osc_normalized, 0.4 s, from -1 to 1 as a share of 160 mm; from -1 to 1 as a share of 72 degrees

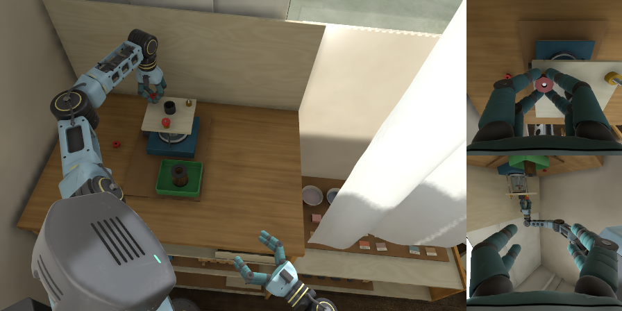R 357 38 220, -25 97 0, -97 -25 0, 80, tips 19 -48 131, 19 48 131, -19 48 131, -19 -48 131. L 356 684 205, 0 0 -100, 82 -57 0, 5, tips 19 9 131, 19 -12 131, -19 -8 132, -19 9 132. Base. Camera 137 -150 1052, 33 46 -82, 86 -51 5

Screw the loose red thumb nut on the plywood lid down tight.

[0.000, 0.000, 0.000, 0.000, 0.000, 0.000, -0.43, 0.000, 0.000, 0.000, 0.000, 0.000, 0.000, 0.000, 0.000, 0.000, 0.000, 0.000, 0.000, -0.001, 0.002, -0.007, -0.003, 0.005, -0.706, 1.00, -0.004, -0.087, -0.043, 0.000, 0.133, -0.074, 0.000, 0.135, -0.077, 0.000, -0.134, -0.077, 0.000, 0.000, 0.000]
